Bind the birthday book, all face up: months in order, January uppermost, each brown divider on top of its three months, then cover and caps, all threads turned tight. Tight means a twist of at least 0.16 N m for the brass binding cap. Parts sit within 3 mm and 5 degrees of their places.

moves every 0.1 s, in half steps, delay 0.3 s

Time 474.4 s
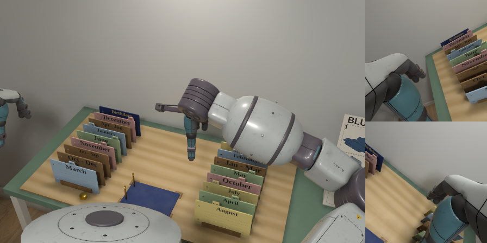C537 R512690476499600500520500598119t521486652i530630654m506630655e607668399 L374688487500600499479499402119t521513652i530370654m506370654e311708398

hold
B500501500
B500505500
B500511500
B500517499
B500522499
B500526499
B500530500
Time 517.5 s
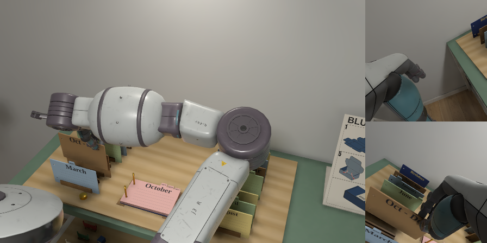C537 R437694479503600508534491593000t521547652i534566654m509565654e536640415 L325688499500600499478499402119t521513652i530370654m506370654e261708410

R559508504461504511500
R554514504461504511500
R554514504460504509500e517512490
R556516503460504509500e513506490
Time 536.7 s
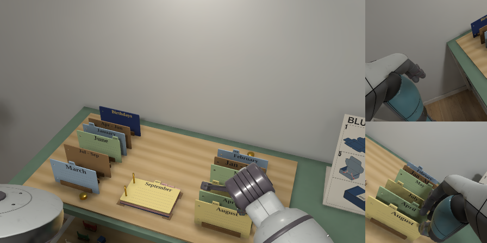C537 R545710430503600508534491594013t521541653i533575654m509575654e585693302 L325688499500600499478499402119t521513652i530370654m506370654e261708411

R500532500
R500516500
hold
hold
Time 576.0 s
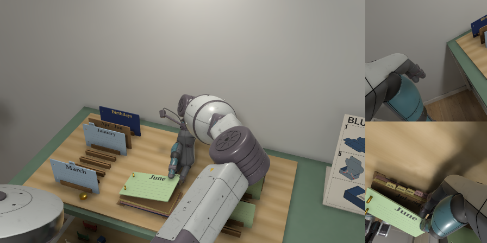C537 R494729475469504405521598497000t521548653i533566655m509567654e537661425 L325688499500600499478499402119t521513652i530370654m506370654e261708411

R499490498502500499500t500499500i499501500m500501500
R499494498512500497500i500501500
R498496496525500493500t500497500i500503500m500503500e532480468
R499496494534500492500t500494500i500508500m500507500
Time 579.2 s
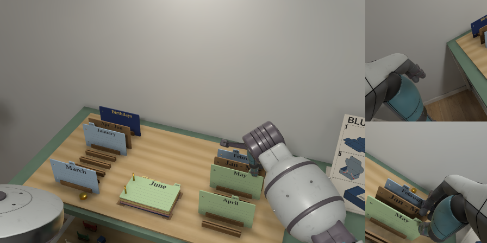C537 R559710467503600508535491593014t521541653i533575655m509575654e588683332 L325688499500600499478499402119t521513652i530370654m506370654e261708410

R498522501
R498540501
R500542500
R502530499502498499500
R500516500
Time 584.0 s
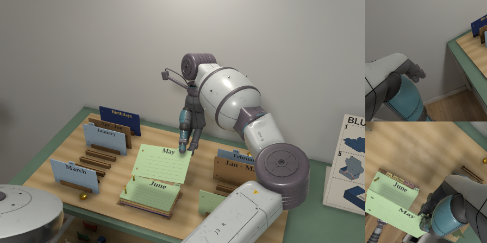C537 R502699473474546415528588539000t521548653i533566655m509567654e557656403 L325688499500600499478499402119t521513652i530370654m506370654e261708411

R476554506465502509500e426476555
R478552505468504508500e422476552
R486548504478504505500e445492538
R495542502490502502500e476512524
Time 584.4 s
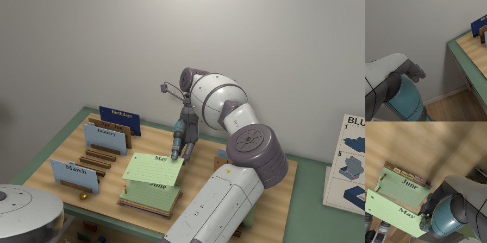C537 R497708475469518407522597512000t521548653i533566655m509567654e545651414 L325688499500600499478499402119t521513652i530370654m506370654e261708411

R500530500496500502500e498520510
R502514499e505514502
R500504500
hold
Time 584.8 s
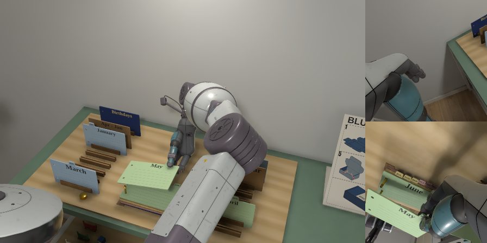C537 R494718475467504406519598497000t521548653i533566655m509567654e533650423 L325688499500600499478499402119t521513652i530370654m506370654e261708410

hold
hold
R503510497499502494500
R502518495498504490500e505510502
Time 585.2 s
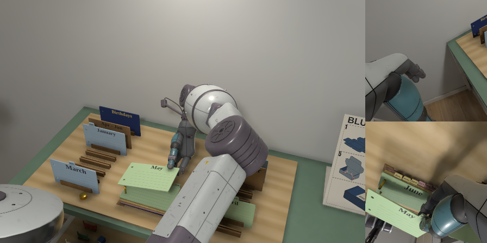C537 R494719475467504406518598497000t521548653i533566655m509567654e534652423 L325688499500600499478499402119t521513652i530370654m506370654e261708410

R500518496e510518502
R499516498t501514495m500496498e509516500
R500514500e506512499
R500512500
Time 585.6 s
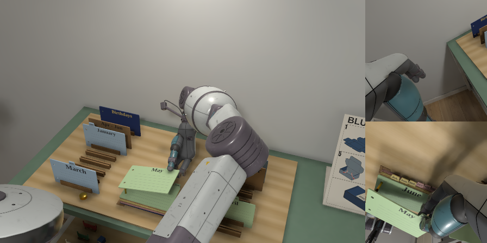C537 R494721475466504406523597496000t521548653i533566655m509567654e534652423 L325688499500600499478499402119t521513652i530370654m506370654e261708410

R500512500
R500514500e507516501
R500510500e507516501
hold
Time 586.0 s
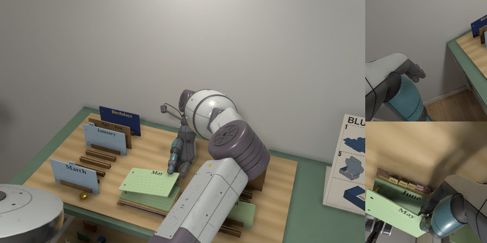C537 R494724475466504406523597496000t521548653i533566655m509567654e536655423 L325688499500600499478499402119t521513652i530370654m506370654e261708410

R500500500
hold
hold
R500508500
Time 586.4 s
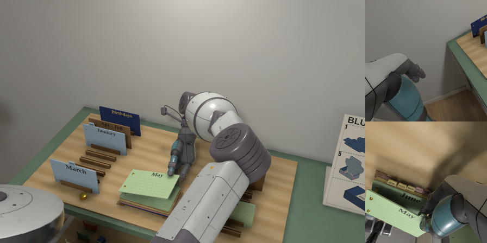C537 R494725475466504406523597496000t521548653i533566655m509568654e537658424 L325688499500600499478499402119t521513652i530370654m506370654e261708411

R500516500t501510497i499494498m499496499e506518504
R500510500t500503499i500498499m500499499e509518500
R502498499t500499500i500501500m500501500e504502498
R500490500e497492499
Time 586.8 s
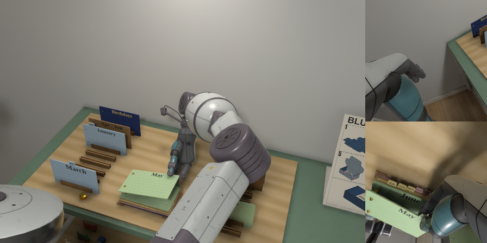C537 R494726475466504406523597496000t521548653i533566655m509568654e537658424 L325688499500600499478499402119t521513652i530370654m506370654e261708411

R498490501502500499500i499501500m500501500
R498496496514500496500t500499500m500501500e517488484
R499500494525500493500t500497500i500503500m500503500e536488469
R500500491534500494500t500493500i500509500m500507500
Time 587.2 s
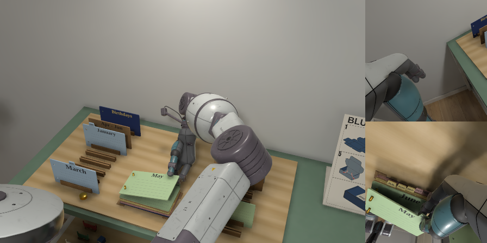C537 R494726475466504406523597496001t521546653i534568655m509569654e537659424 L325688499500600499478499402119t521513652i530370654m506370654e261708411

R499504492538498492500t500495500i500508500m500506500e547484453
R497502493538498492500i500505500e550490449
R499502492539498494500
R501502497539498494500
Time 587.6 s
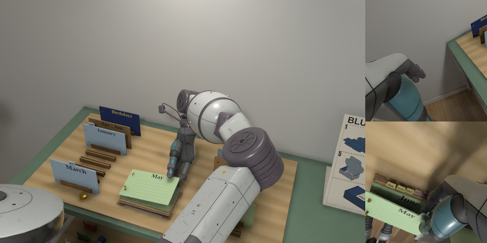C537 R494727474467523409527595515011t521542653i533573655m509574654e543656418 L325688499500600499478499402119t521513652i530370654m506370654e261708410

R504500505539498494500e542500453
R512492523539498494500
R523482536539496494500e528500465
R523456518538496492500i500499499e536500453
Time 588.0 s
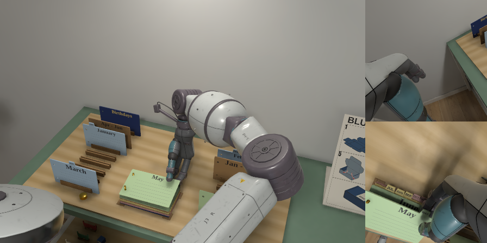C537 R494729473471550418531586541015t521541653i533576655m509576654e552653407 L325688499500600499478499402119t521513652i530370654m506370654e261708410

R521430484537496490500m500499500e551506433
R523416463536496488500e557512422
R529418457536496488500e555522423
R541434454536496488500e557532416
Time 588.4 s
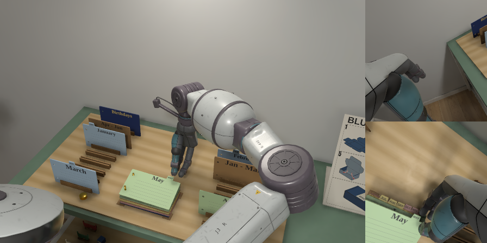C537 R498723478476572435534569564014t521540653i533575655m509576654e560654399 L325688499500600499478499402119t521513652i530370654m506370654e261708411

R553450448535496489500e558536404
R568468437533496490500e560552393
R581480427533496490500e558562378
R589490423530496489500
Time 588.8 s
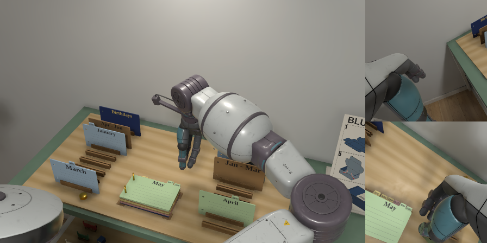C537 R506708470485589457537545581014t521540653i533575654m509575654e572658382 L325688499500600499478500402119t521513652i530370654m506370654e261708410

R588492426530496489500
R584494428531496491500
R584494428531496491500
R583506435526496490500
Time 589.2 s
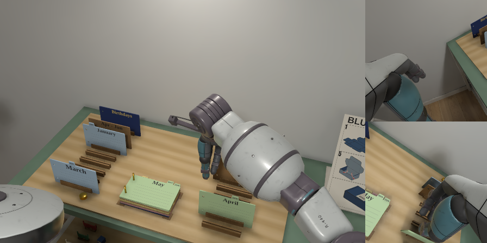C537 R523704456493598480537521590014t521540653i533575654m509575654e584669356 L325688499500600500478500402119t521513652i530370654m506370654e261708410

R574522445523496492500
R556536464517498495500
R538538481509500496500
R517524495504500498500
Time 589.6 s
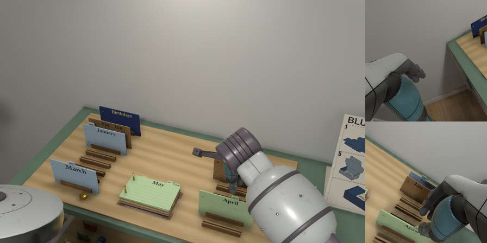C537 R541704443501600502535498594014t521540653i533575654m509575654e588683325 L325688498500600500478500402119t521513652i530370654m506370654e261708410

R504510500
hold
hold
R500520500
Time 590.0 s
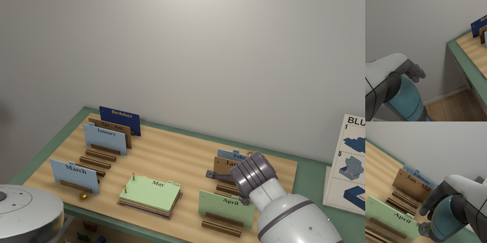C537 R548710439503600508534491593014t521540653i533575654m509575654e587690310 L325688499500600499478499402119t521513652i530370654m506370654e261708410

R500538500
R500542500
R502530499
R500516500
